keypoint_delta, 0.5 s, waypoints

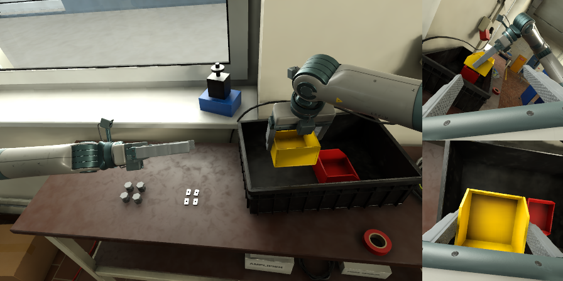R 178 504 501, 0 96 29, 100 0 1, 110. L -101 435 449, 100 0 6, 5 -67 -74, 128. Camera 684, -6 68 73, 100 9 0

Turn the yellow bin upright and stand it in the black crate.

R493601504509501500493500499 L500500500
